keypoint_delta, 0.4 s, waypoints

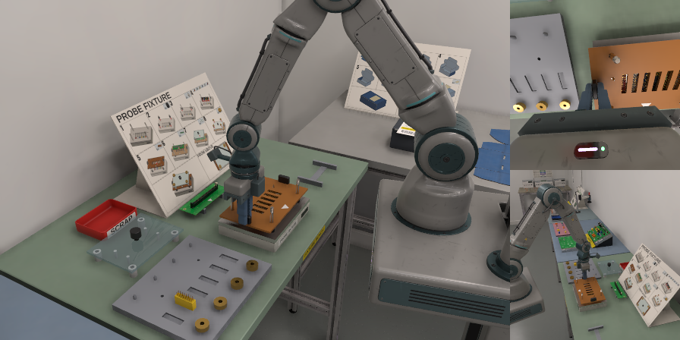R -23 645 933, 0 100 -1, 48 1 88, 10. Base. Camera 725, 0 48 88, 100 0 0

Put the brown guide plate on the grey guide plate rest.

R500482500504500508495500491 B500500500
